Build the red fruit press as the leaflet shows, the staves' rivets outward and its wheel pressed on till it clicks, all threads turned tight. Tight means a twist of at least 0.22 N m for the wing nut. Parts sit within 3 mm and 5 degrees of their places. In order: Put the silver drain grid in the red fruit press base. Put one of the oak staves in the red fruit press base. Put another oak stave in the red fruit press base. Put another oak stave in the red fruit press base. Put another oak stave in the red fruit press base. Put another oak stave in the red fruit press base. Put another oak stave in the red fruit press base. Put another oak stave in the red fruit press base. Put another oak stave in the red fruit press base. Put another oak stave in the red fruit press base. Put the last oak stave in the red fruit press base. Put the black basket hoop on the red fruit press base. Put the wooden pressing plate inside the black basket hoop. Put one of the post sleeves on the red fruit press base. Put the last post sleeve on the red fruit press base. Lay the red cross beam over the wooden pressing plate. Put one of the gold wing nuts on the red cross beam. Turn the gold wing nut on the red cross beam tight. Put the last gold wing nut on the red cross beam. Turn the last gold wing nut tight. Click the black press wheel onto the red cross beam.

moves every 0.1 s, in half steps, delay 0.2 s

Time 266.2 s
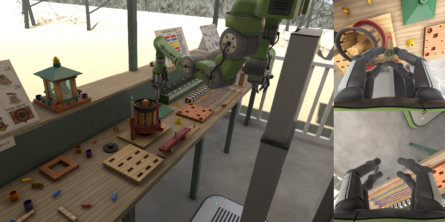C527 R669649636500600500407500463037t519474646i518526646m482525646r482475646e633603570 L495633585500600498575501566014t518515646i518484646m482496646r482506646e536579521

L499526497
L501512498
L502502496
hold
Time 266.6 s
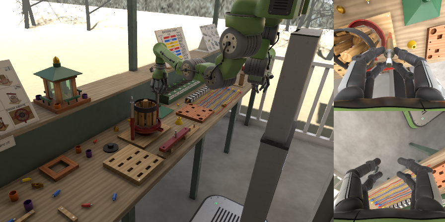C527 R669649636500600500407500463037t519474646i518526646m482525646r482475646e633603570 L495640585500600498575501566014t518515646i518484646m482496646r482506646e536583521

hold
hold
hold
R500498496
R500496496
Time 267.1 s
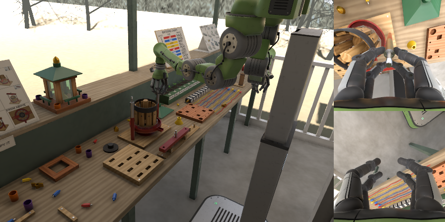C527 R669649636500600500407500463037t519474646i518526646m482525646r482475646e633603570 L495640585500600499575501566014t518515646i518484646m482496646r482506646e536583521

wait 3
Lt500492497i500513495m500512494r500488494
Lt500501500i500501500m500501500r500499500
Li500499500m500499500r500501500
Lt500501500i500499500m500499500r500501500
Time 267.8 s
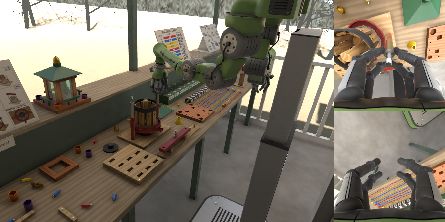C527 R669649636500600500407500463037t519474646i518526646m482525646r482475646e633603570 L495640585500600499575501566016t518516646i518484646m482495646r482507646e536583521

Lt500502500i500498500m500498500r500502500
Lt500503500i500498500r500502500
Lt500508500i500492500m500487500r500513500
Li500492500m500484500r500514500
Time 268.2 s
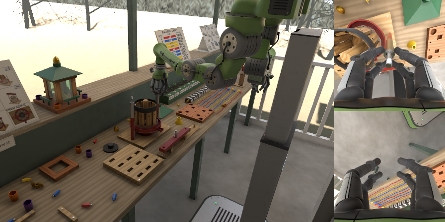C527 R669649636500600500407500463037t519474646i518526646m482525646r482475646e633603570 L495641585500600498575501566020t518518646i518481646m482493646r482509646e536584521

Lt500503500i500495500m500486500
Li500499500r500506500
R492500498500498500500t500494500i500506500m500507500r500493500 L499490497i500502500
R477502501500492500500t500492500i500508500m500509500r500491500 L499472497
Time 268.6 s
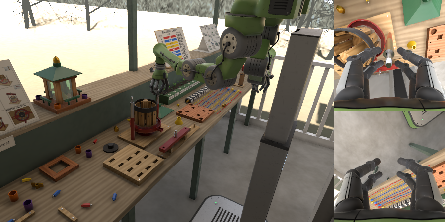C527 R669649636500600500407500463037t519474646i518526646m482525646r482475646e633603570 L495641585500600498575501566034t518524646i518474647m482478646r482523646e536583521

R453504507500486500500r500493500 L501448498
R430504513500480500500e480498491 L502428496e498484504
R410506516500472500500 L500426491500498500500
R396510517502468501500 L498440483498496499500
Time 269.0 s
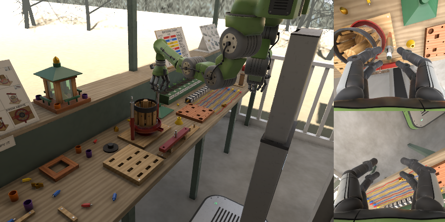C527 R660650638500600499411500454052t519466646i518534646m482534646r482467646e630603568 L495631585500600499575501566032t518524646i518476646m482476646r482524646e536580521

R388510520501466503500 L492462464498488499500
R385510521501466503500 L486484441500478500500
R386508519502464501500 L484498415500470500500
R384508509502464501500 L479502394498464499500
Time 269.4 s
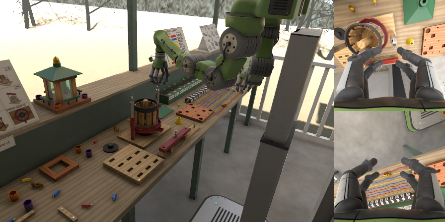C527 R637652642500600499425500434052t519466646i518534646m482534646r482466646e625604568 L493623578500600499569501573032t518524646i518476646m482476646r482524646e536579517

R385508500501464503500 L476504383498460499500
R384506493501464503500 L475506380498456499500
R384506484501464503500 L475506380498456499500
R384504475501464503500 L475506380498456499500
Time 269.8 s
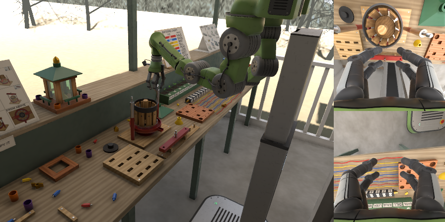C527 R615654644501600499442500419052t519466646i518534646m482534646r482466646e622605568 L489623559500600499550501587032t518524646i518476646m482476646r482524646e538582506

R387504465501464503500 L475506380498456499500
R392502456499464502500 L476504379498456499500
R395502447499466502500 L476504379498456499500
R399500440501468503500 L476506379498458499500
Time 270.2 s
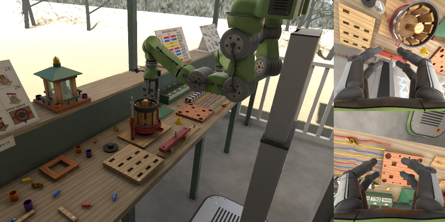C527 R588655637501600500468500405052t519466646i518534646m482534646r482466646e617606567 L483624531501600500516500599032t518524646i518476646m482476646r482524646e542586488

R402500432501468503500 L476506379498458499500
R404498429499468502500 L475504380498456499500
R408500426498468504500 L475504380497456501500
R409500425498470504500 L475506380497456501500
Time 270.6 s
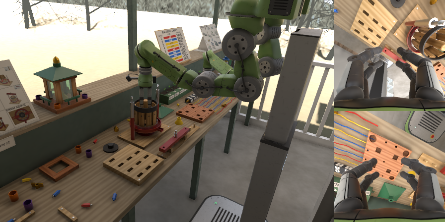C527 R567656624501600501491501400052t519466646i518534646m482534646r482466646e614607564 L478625507501600501485500599032t518524646i518476646m482476646r482524646e545588479

R413502420499468502500 L477506381498456499500
R421504413499466502500 L478506380498456499500
R431508404499466502500 L482506380497456501500
R440510400499466502500 L488506381497456501500
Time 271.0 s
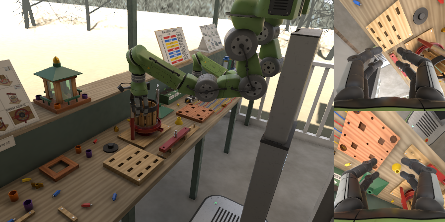C527 R551656609501600501511501401052t519466646i518534646m482534646r482466646e611607562 L473626485501600501458500591032t518524646i518476646m482476646r482524646e544588474

R451512395497466501500 L498508379497456501500
R460514391496466503500 L509512380497456501500
R466518389498464504500 L519514383499456502500
R470520389499464502500 L529516386499456502500
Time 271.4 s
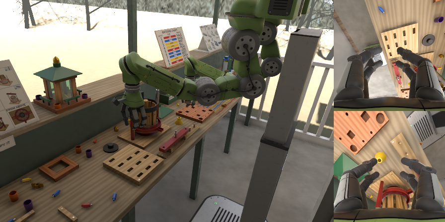C527 R539659588501600500535500406052t519466646i518534646m482534646r482466646e608608558 L471628460501600500432500573032t518524646i518476646m482476646r482524646e543590467

R469518388497466501500 L540518390498458499500
R469518388497466501500 L549520395498460499500
R469518388497466501500 L558524399498460499500
R470518389497466501500 L565524403497462501500
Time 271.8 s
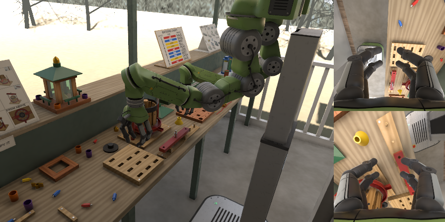C527 R531663562501600501560500420052t519466646i518534646m482534646r482466646e607610553 L478632433501600501411500545032t518524646i518476646m482476646r482524646e546594460

R470522398499468502500 L572524407497464501500e530512486
R471528410499470502500 L575526410498464499500
R473542431497474501500 L576526411498464499500
R474558455496480503500 L575526413498464499500
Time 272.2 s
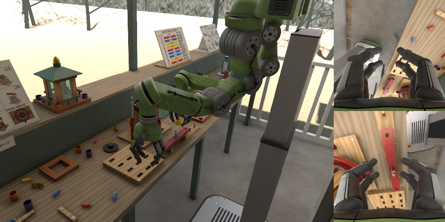C527 R525668542501600501576500435052t519466646i518534646m482534646r482466646e602611550 L490637416500600501403500522032t518524646i518476646m482476646r482524646e551597457

R482562475498488504500 L567524420498468499500
R492550489499494502500 L558522433498474499500
R498530499 L542522454498482499500
R501512503 L525526475498490499500
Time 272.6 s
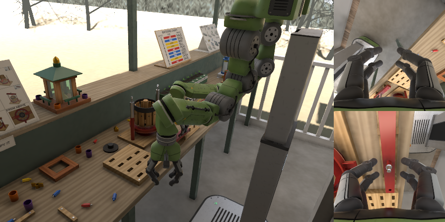C527 R520679533501600501583500445052t519466646i518534646m482534646r482466646e596613547 L505643398500600501400500498032t518524646i518476646m482476646r482524646e554600454

L511522492498496499500
L504510497
hold
hold
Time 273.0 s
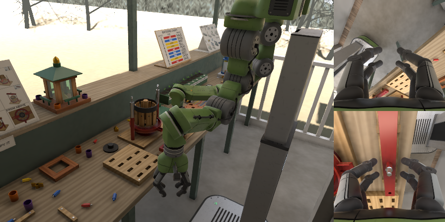C527 R520682533500600500584500445052t519466646i518534646m482534646r482466646e596613547 L509648393500600501400500491032t518524646i518476646m482476646r482524646e555602452

hold
hold
L504498502
R503500504 L504498505
R504500505 L503498506
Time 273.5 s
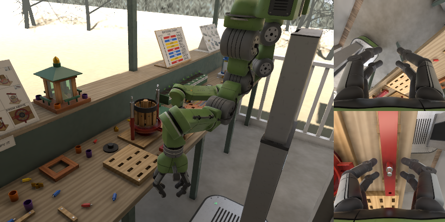C527 R520682533500600500584500445052t519466646i518534646m482534646r482466646e596614547 L509648393500600500400500491032t518524646i518476646m482476646r482524646e555602452

hold
hold
hold
R501514498
R501528498
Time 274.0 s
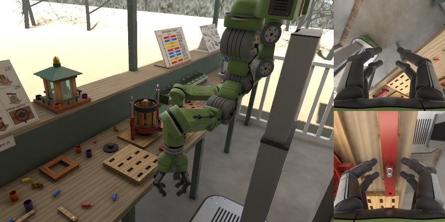C527 R520682534500600500584500445052t519466646i518534646m482534646r482466646e596614547 L509648394500600500400500491032t518524646i518476646m482476646r482524646e555603452

R501532498499500502500
R503526499
R502516501
hold
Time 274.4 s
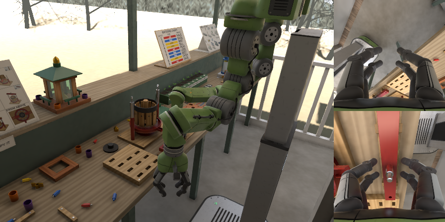C527 R520687533500600500584500445052t519466646i518534646m482534646r482466646e595614547 L509648394500600500400500491032t518524646i518476646m482476646r482524646e555603452

R502498501
Rt500502500i500497500m500498500r500503500
Rt500504500i500495500m500495500r500505500
Rt500504500
